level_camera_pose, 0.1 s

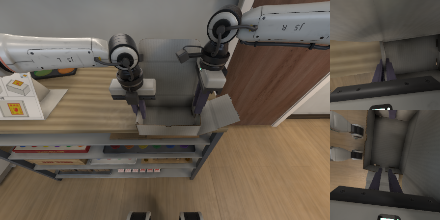R 118 343 317, -3 100 1, 0 -1 100, 24. L -92 388 315, 0 99 10, 100 0 -1, 9. Base. Head 0 49. Camera 1242, 0 75 66, 100 0 0
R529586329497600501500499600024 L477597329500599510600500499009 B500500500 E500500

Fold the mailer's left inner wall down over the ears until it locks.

R530587329497600500500500600025 L477602329500600510600500500007 E501499
